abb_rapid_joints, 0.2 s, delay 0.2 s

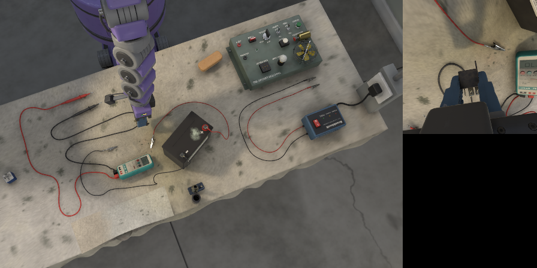R joints 0 13 -1 31 -46 3 -47, 505 -32 72, 20 -13 -97, 98 8 19, 27. Torso joints 200. Camera 907 9 1303, -24 11 -97, 27 96 4
MoveAbsJ [-0.1,13.3,-1.3,30.7,-45.8,2.8,-46.9], vmax, fine, tool0;
g_MoveTo 26.8;
Set_torso [200.1];

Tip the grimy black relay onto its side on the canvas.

MoveAbsJ [-0.1,13.0,15.4,30.2,-44.3,6.9,-78.0], vmax, fine, tool0;
g_MoveTo 0.5;
